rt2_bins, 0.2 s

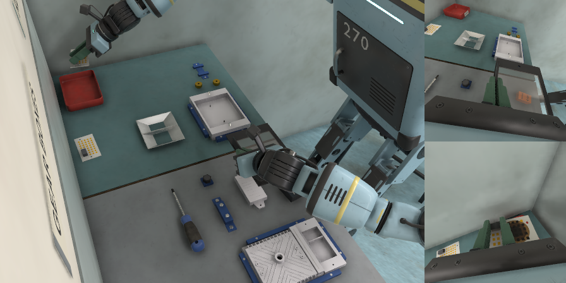R 740 -527 166, 80 -17 -57, -21 -98 0, 21. L 428 -4 118, -1 -83 -56, -100 1 -1, 3. Base. Camera 801 574 873, -31 -62 -72, -91 42 2

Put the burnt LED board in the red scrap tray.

0 128 128 126 128 128 128 255 128 128 129 128 128 128 255 128 128 128
